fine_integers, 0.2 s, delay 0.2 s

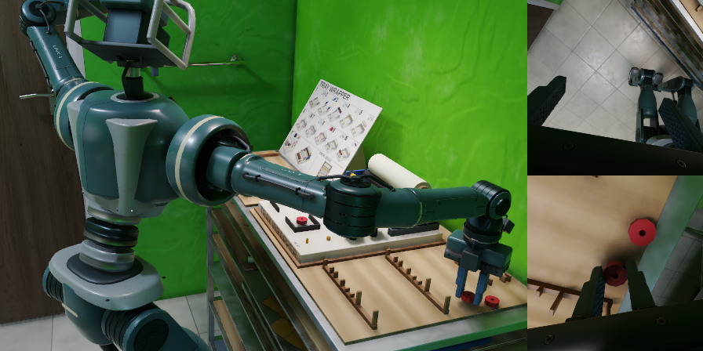R 321 -671 36, 0 0 -100, 1 -100 0, 26. L 357 412 328, 0 0 -100, 0 -100 0, 110. Base. Camera -633 -933 640, 71 60 -37, 66 -75 3
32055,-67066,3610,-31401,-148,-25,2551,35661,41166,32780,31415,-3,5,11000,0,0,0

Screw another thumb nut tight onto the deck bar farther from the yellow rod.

32798,-60001,8428,-31238,-3617,20,1583,35637,41204,32783,31413,-3,5,11000,2,8,1
